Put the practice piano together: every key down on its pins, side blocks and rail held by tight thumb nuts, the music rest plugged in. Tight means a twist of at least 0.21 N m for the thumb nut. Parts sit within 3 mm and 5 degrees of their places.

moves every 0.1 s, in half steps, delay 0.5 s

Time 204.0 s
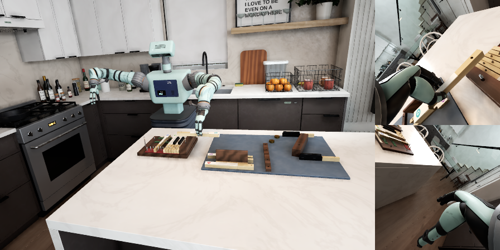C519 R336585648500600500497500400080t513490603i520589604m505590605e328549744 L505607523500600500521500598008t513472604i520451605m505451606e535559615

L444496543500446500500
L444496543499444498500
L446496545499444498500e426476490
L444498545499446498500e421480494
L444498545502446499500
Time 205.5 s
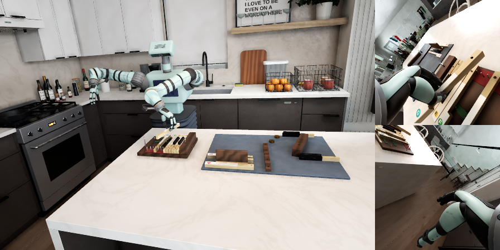C519 R335585648500600500497500400080t513490603i520589604m505590605e328549744 L463611554502600500408502539008t513472604i520452605m505451606e491552615

hold
L503496503
hold
hold
hold
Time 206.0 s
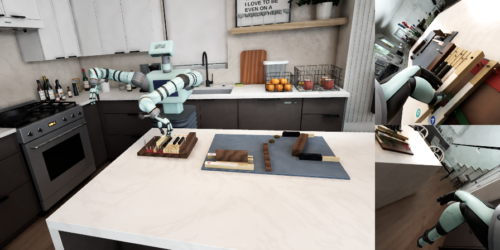C519 R335585648500600500497500400080t513490603i520589604m505590605e328549744 L459619556503600501404502528008t513472604i520451605m505451606e486557615

hold
hold
L505496503
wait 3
L506502498
L509504495499498498500
L508504493
L508506493498498499500
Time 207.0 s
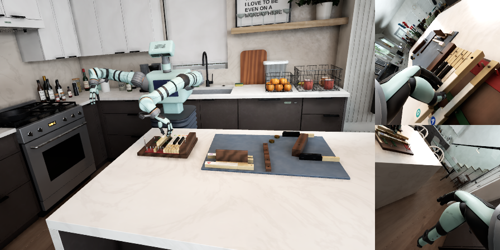C519 R335585648500600500497500400080t513490603i520589604m505590605e328549744 L460619556503600501404502528008t513472604i520451605m505451606e487557615

hold
hold
hold
hold
hold
hold
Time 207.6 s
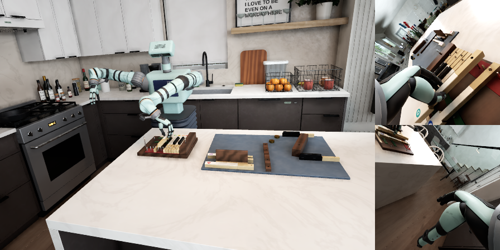C519 R335585648500600500497500400080t513490603i520589604m505590605e328549744 L461621554504600500404504526008t513472604i520451605m505451606e485560615

L501496502502500499500
L501500502
L503504503
L503506503
L503504503
L503502503
hold
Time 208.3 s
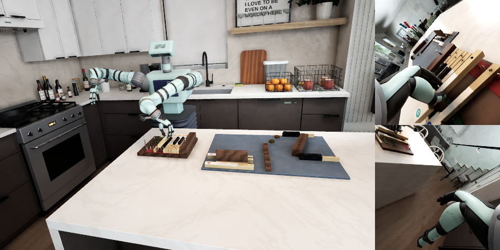C519 R335585648500600500497500400080t513490603i520589604m505590605e328549744 L461621554504600500404504526008t513472604i520451605m505451606e484560616

hold
hold
hold
L505500503
L505504503498498501500t502490497i498507498
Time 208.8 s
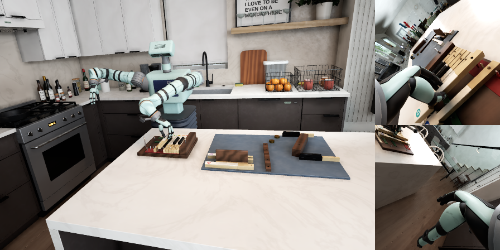C519 R335585648500600500497500400080t513490603i520589604m505590605e328549744 L461622554504600500404504526008t513472604i520452605m505451606e484561616

L503504503
L503504503
hold
hold
hold
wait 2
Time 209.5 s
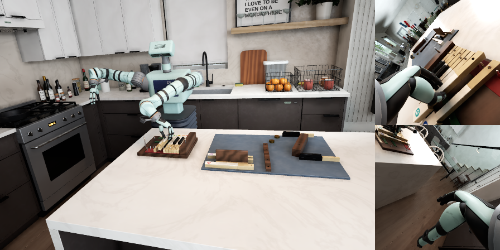C519 R335585648500600500497500400080t513490603i520589604m505590605e328549744 L461624554504600500403504525008t513472604i519452605m505451606e484562616

L503496503501500502500
L503494503501500504500
L505492503501500504500
L505490503
L506492505501500502500
hold
L503496503
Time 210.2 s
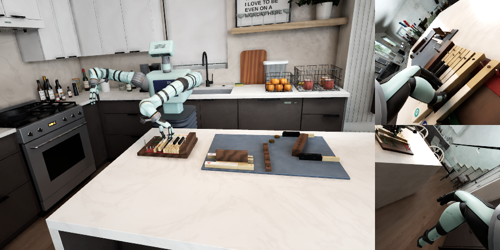C519 R335585648500600500497500400080t513490603i520589604m505590605e328549744 L461624554503600500403503525008t513472604i519452606m505452606e485562615

hold
hold
Lt500489497i499506498
hold
hold
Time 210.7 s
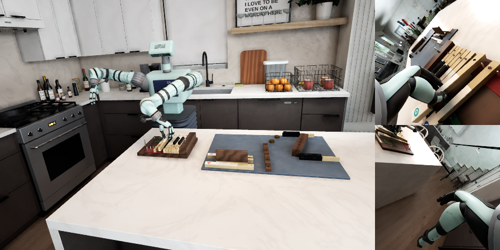C519 R335585648500600500497500400080t513490603i520589604m505590605e328549744 L461623554502600501403501526008t514472604i519452605m505452605e486561615

L503498503502500499500
L503498503503500497500
L503500503505500496500
L504500505505500496500
hold
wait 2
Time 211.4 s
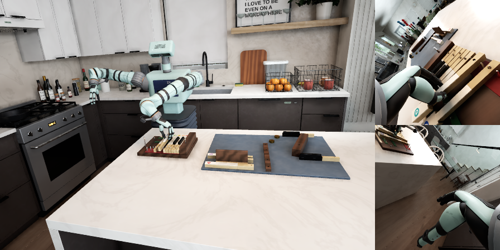C519 R335585648500600500497500400080t513490603i520589604m505590605e328549744 L461623554503600502403502526008t513472604i519452606m505451606e484562616

hold
hold
L502492506494498502500t499490497
L502488506490496503500
L504492505
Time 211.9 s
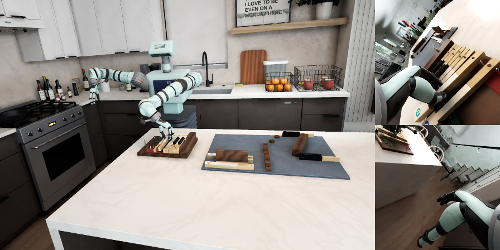C519 R335585648500600500497500400080t513490603i520589604m505590605e328549744 L461624554504600505403503526008t513472604i519452606m505451606e482564616

L504500505498500501500
L504504505
L504504505
hold
hold
hold
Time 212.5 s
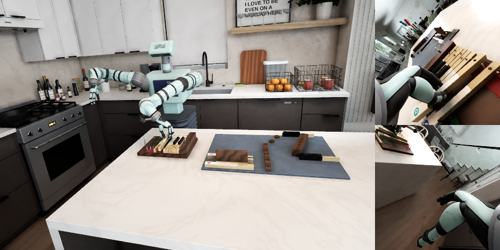C519 R335585648500600500497500400080t513490603i520589604m505590605e328549744 L461623554503600500403503524008t513472604i519452606m505451606e484562616

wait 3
L503498503
L503500503
L506502505
L506502505496500501500
L504502505494500502500
hold
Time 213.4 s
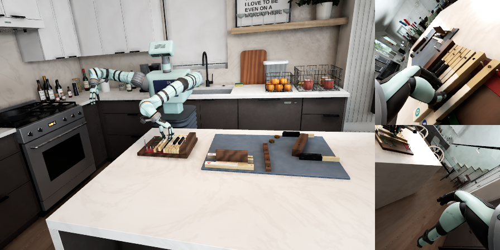C519 R335585648500600500497500400080t513490603i520589604m505590605e328549744 L461624555503600500403503524008t513472604i519452606m505451606e484562616

hold
hold
hold
hold
Lt499495498i500503499m500503499
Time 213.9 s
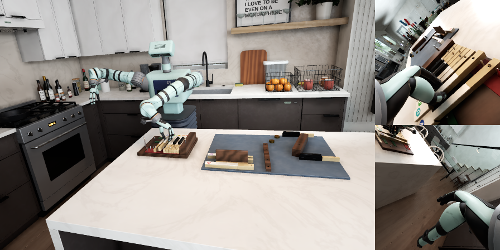C519 R335585648500600500497500400080t513490603i520589604m505590605e328549744 L461626555503600498403503524008t513472604i519452606m505451606e486562615

Lt499500500i500501500m500501500
Lt500501500i500499500m500499500
Lt500501500i500498500m500498500
Lt500502500i500497500m500497500
Lt500502500i500497500m500497500
Lt500503500i499497500m500497500
Lt500501500
Lm500498500
Li500499500m500497500
